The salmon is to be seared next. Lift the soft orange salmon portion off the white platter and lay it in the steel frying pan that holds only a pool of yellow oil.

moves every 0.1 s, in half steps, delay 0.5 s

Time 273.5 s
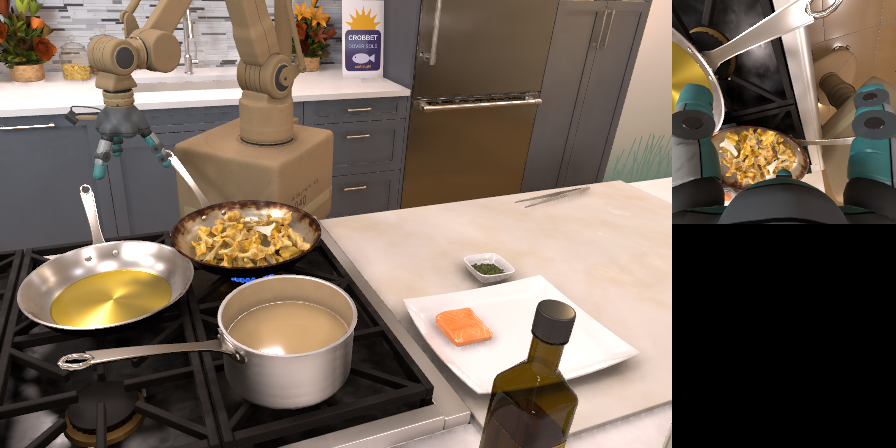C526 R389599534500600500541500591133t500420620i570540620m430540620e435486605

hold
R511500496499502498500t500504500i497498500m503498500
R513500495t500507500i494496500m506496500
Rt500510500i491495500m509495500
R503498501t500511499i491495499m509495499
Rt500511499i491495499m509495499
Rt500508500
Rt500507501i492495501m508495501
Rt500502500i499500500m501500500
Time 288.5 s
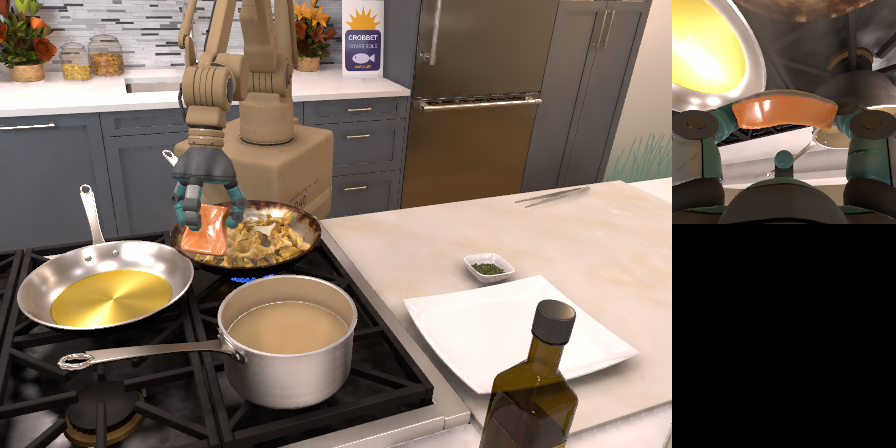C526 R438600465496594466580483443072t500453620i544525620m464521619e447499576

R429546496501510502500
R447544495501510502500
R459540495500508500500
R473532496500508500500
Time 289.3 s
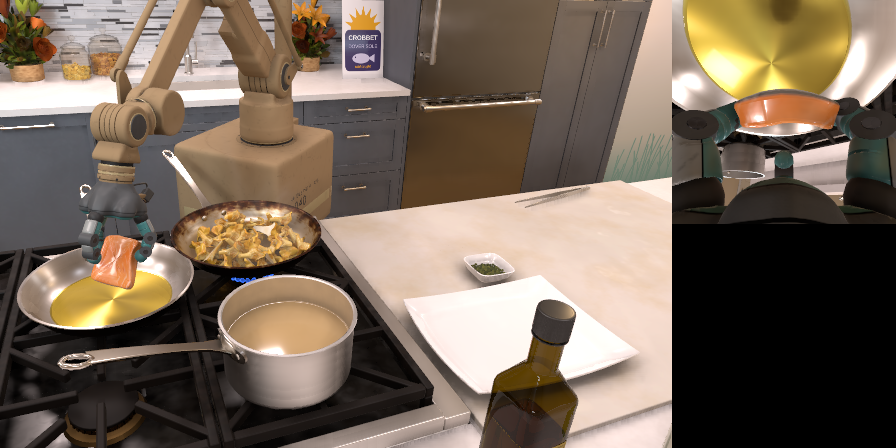C526 R401617463490594467570483431072t500453620i544525620m464521619e432512565

R500498500
hold
R500506500
R501520502
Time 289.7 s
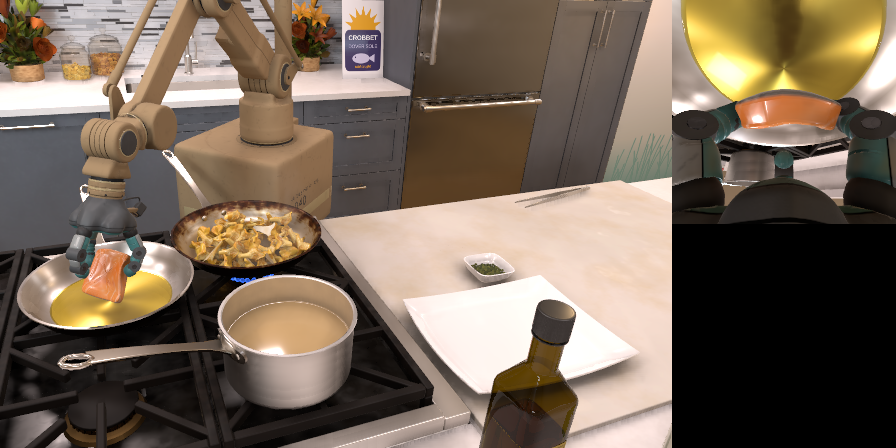C526 R398622462489594467568483429072t500453620i544525620m464521619e431515564

R500532500
R500540500
R500538500
R501534502
R501526502
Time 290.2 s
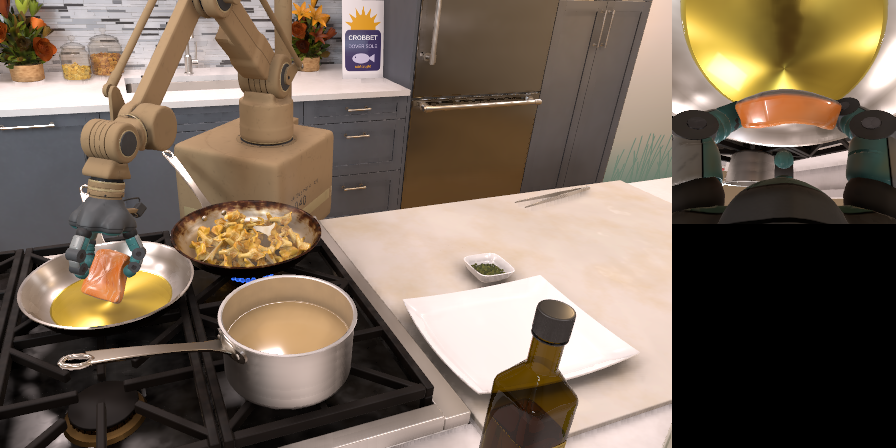C526 R398623462489594467568483428072t500453620i544525620m464521619e430516563

R500520500
R500512500
hold
hold
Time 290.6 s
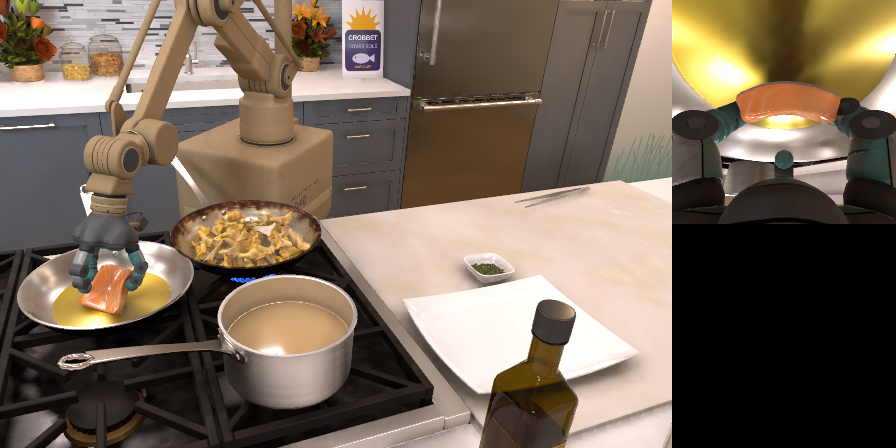C526 R398631462489594467568483429072t500453620i544525620m464521619e429521560

R500500500
hold
hold
hold
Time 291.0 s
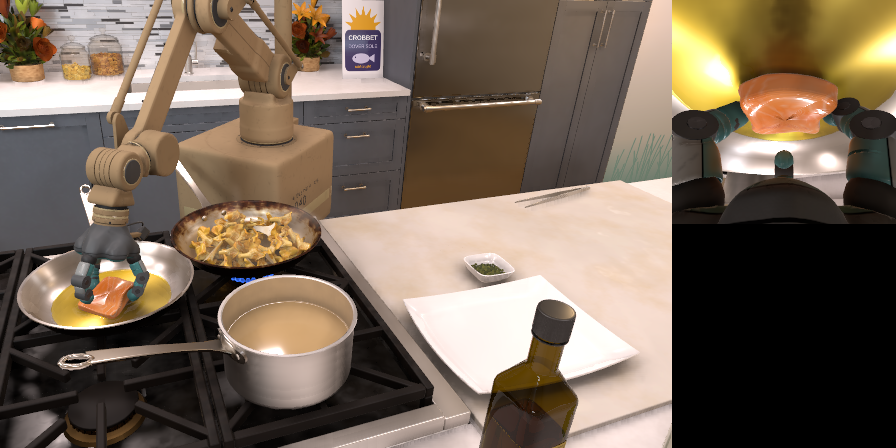C526 R398635462489594467568483428072t500453620i544525620m464521619e429523559

R500498500t500502500i496498500
R500496500t500492503i505503503m490506504
Rt500476503i518511503m475515504
R501496502t500471500i524514500m468518500
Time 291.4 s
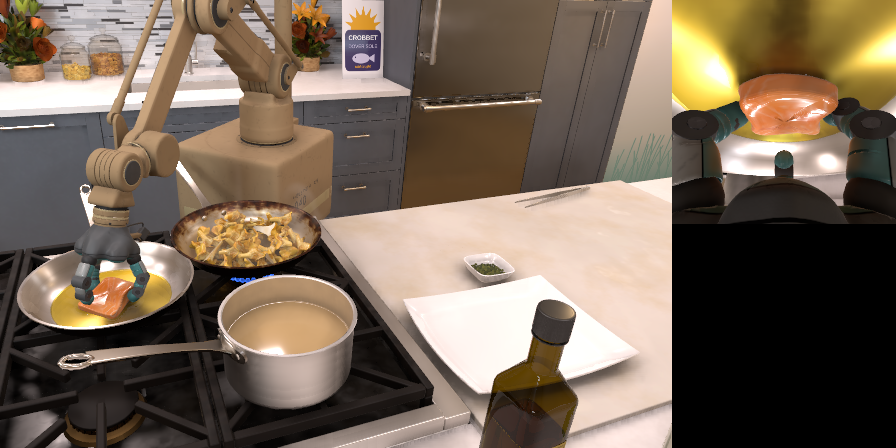C526 R398635462489594467568483428072t500453620i544525620m464521619e429523558

R501496502t500476497
R500494500t500485496i512507496m485509495
R500488500t500493498m493504497
R500482500
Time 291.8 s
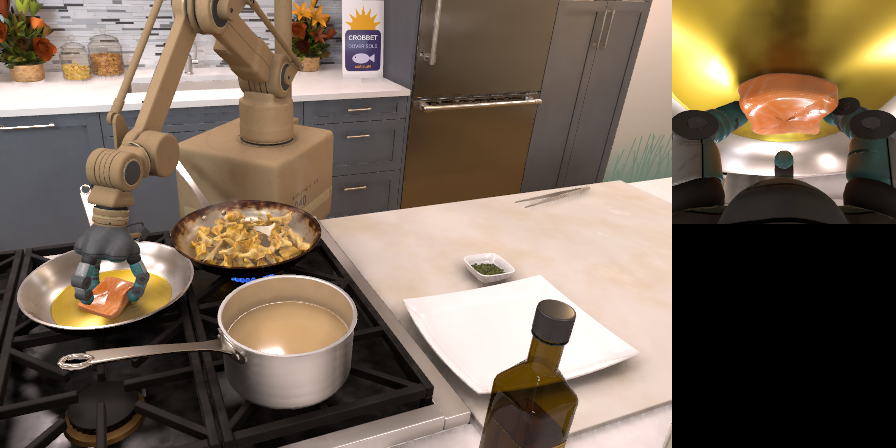C526 R398635462489594467568483428079t500449621i547527621m461523621e429523559

R501470502
R500456504
R502440510
R504428516
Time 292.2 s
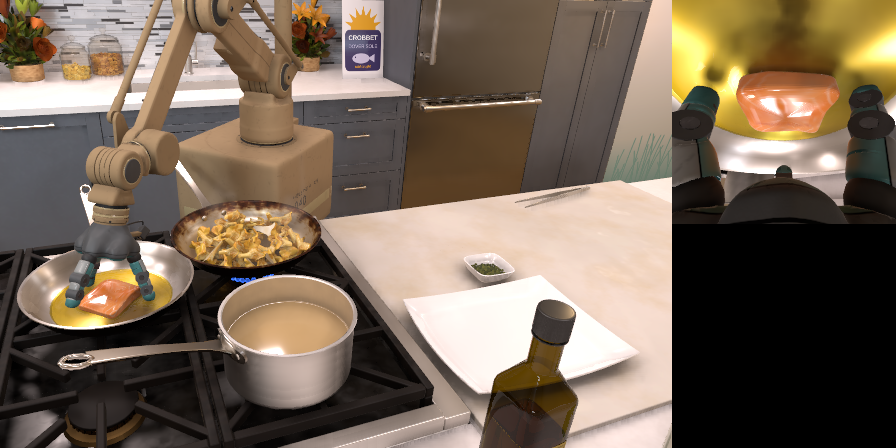C526 R398634462489594467568483428133t500422620i568539621m433539621e429522559

R510418524
R511416532
R515420544
R518428555
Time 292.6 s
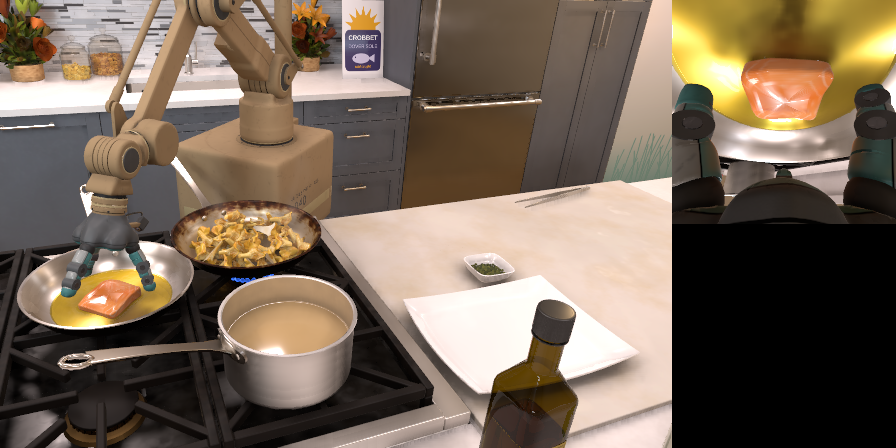C526 R398628463489594467568483428133t500420620i569540619m431540620e430518561

R520440563
R520454561
R513474538
R505492513
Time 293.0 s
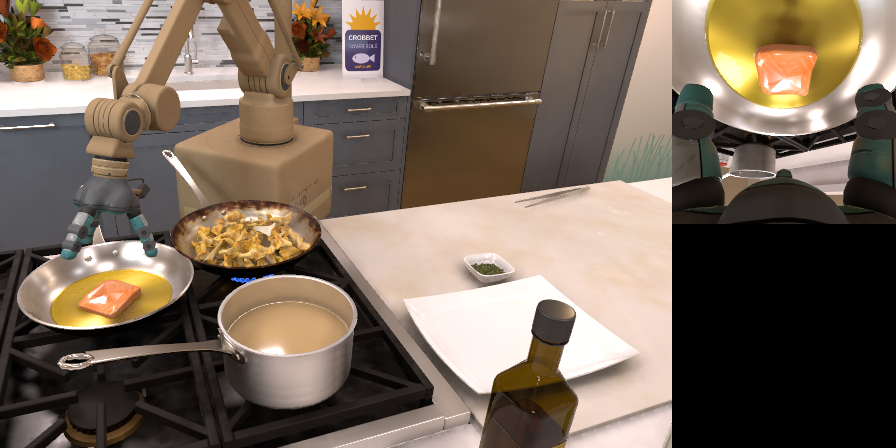C526 R399612467489594467568483428133t500420620i570540619m431540619e433507570

hold
hold
hold
hold
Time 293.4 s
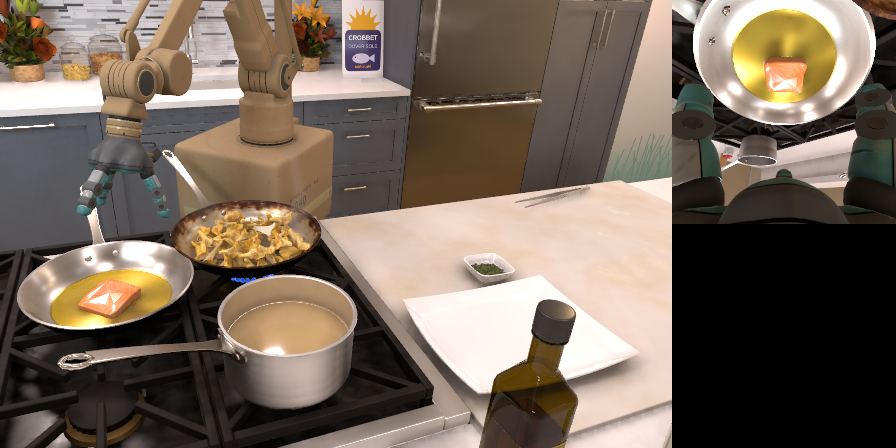C526 R404598481489594467568483429133t500420620i570540619m431540619e438494585

hold
hold
hold
hold
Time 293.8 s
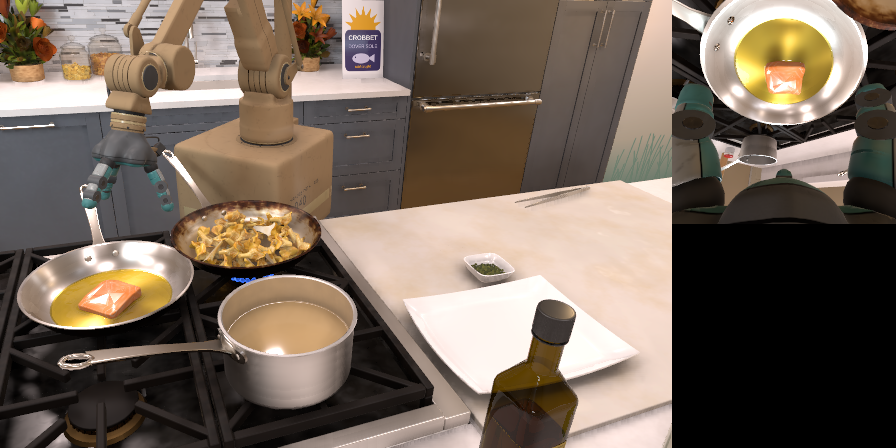C526 R404598481489594467568483428133t500420620i570540619m431540619e438494585

hold
hold
hold
hold
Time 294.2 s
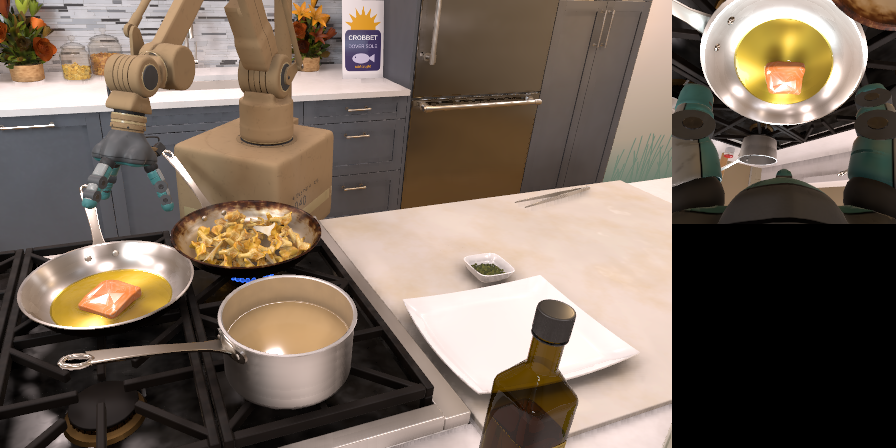C526 R404598481489594467568483428133t500420620i570540619m431540619e438494585

hold
hold
hold
hold
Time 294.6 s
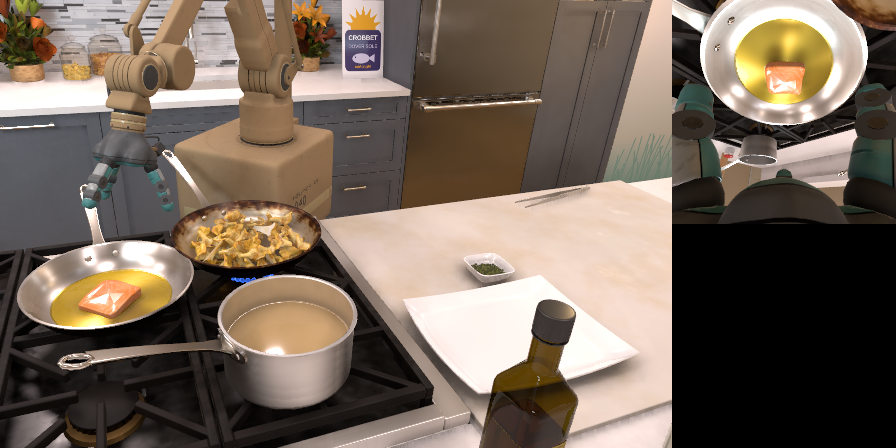C526 R404598481489594467568483428133t500420620i570540619m431540619e438494585

hold
hold
hold
hold
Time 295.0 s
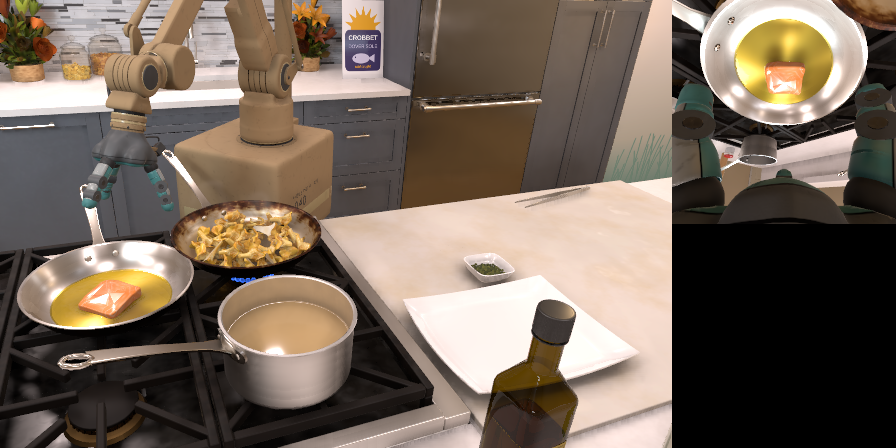C526 R404598481489594467568483428133t500420620i570540619m431540619e438494585

hold
hold
hold
hold
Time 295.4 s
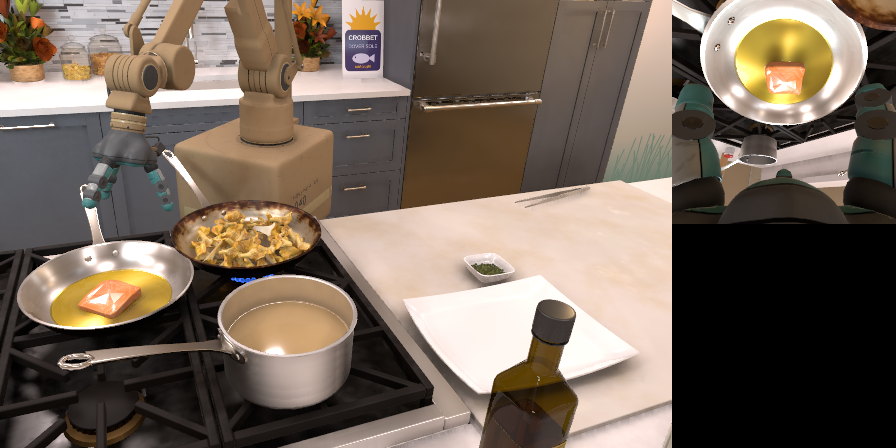C526 R404598481489594467568483428133t500420620i570540619m431540619e438494585

done
